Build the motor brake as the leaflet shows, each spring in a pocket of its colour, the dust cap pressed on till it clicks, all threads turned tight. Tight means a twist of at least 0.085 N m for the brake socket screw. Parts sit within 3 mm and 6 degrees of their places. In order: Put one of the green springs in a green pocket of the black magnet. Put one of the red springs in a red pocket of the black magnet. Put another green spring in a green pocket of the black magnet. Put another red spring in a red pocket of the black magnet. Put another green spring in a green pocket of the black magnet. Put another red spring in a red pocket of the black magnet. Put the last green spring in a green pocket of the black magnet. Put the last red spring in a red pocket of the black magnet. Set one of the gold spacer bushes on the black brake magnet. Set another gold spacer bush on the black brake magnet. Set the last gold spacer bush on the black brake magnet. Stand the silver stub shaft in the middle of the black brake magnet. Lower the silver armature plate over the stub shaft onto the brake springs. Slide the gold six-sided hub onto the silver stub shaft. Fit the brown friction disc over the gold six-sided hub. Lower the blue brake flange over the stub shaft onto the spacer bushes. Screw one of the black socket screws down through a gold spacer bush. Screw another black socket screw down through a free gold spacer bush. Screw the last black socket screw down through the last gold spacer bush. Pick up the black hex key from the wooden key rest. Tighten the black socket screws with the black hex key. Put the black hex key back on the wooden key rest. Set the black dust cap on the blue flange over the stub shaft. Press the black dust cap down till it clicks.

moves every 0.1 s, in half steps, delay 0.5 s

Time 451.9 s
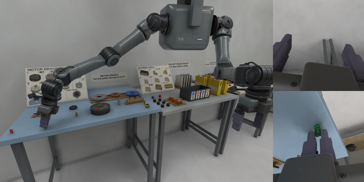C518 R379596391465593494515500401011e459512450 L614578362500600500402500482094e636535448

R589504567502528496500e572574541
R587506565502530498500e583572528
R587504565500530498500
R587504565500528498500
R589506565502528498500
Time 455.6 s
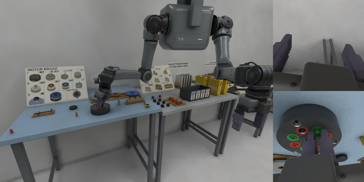C518 R440591437469593519448500414011e514546487 L614578362500600500402500482094e636535448

R468454480498490502514
R438454462497482506500
R415456454497476508500
R407460451497474508500
R410464447497472508500
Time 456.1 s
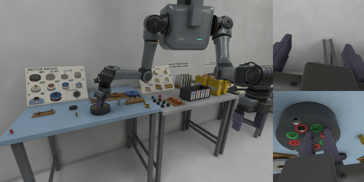C518 R439587437469593518450499414020e516547483 L614578362500600500402500482094e636535448

R410464447497472510500
R409462449497474510500
R409462449497474510500
R412462447499474512500
R411462449499474512500
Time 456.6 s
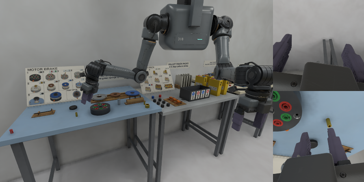C518 R418576424460592507470495405034e499544474 L614578362500600500402500482094e636535448

R409464449499474512500
R409464449498474514500
R411462449500474516500
R411462449500476516500
R412464447500476514500
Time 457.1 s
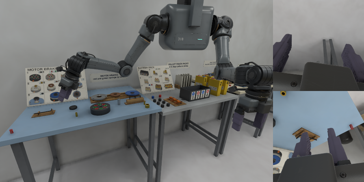C518 R392565410451587495496492400034e472530475 L614578362500600500402500482094e636535448

R412464447500476516500
R410462447500476516500
R412464447502476516500
R421466454502480516500
R440474467500486514500
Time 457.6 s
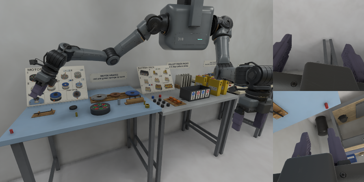C518 R367555395443580483521493402034e453509471 L614578362500600500402500482094e636535449

R464484482501492508500
R487496494
hold
R500502500500500502500
hold
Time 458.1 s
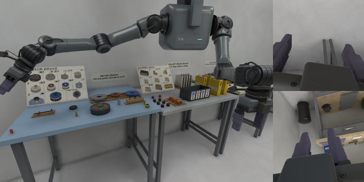C518 R345545382436572472540499408034e447490453 L614578362500600500402500482094e636535448

hold
R500504500 L500502500
R500512500e502518500 L500512500e500510500
R500524500e502530500 L500524500e500524500
R502536500e500536500 L500534502e500536500
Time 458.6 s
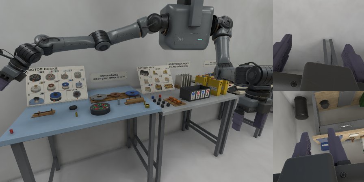C518 R343545381435571471541501409034e447489451 L614578362500600500402500482094e636535448

R500544500e500540498 L500542500e500540500
R500552500e503544494 L500552500e500542502
R500548500e502542496 L500548500e500540502
R500542500e500540500 L500540500e500540500
R500538500e500540500 L500538500e500540500
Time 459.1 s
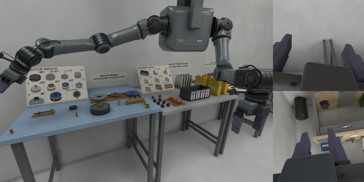C518 R344550381435571471541501409034e447495451 L614583362500600500402500482094e636539449

R500536498e500538500 L500536500e500540500
R500538500e500538500 L500538500e500540500
R500540500e500540500 L500540500e500540500
R500540500e500540500 L500540500e500540500
R500540500e500540500 L500540500e500540500
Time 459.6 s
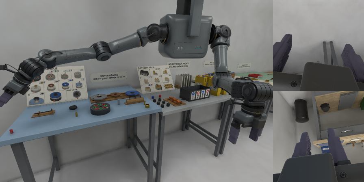C518 R344563381435571471541501409034e448506450 L614596362500600500402500482094e636551449

R500538500e500540500 L500538500e500540500
R500538500e500540500 L500538500e500540500
R500538500e500540500 L500538500e500540500
R500540500e500540500 L500540500e500540500
R500538500e500538500 L500538500e500540498
